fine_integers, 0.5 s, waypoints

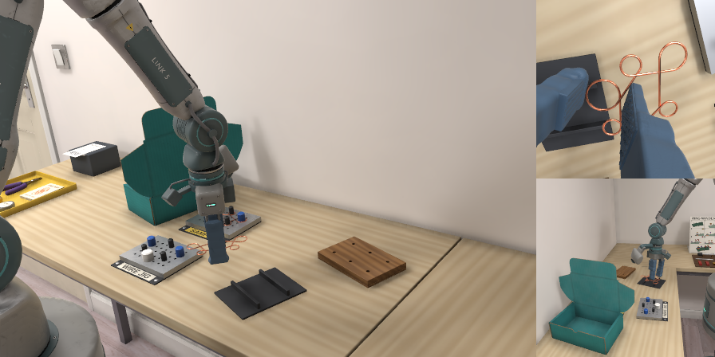R 446 8 881, 6 8 -99, 58 81 10, 35. Base. Camera -92 -776 1372, 61 70 -36, 73 -68 -9
44556,809,88056,9461,29631,1519,3527,0,0,0

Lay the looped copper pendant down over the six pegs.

41983,13776,88047,17775,25241,1455,2940,21,0,0
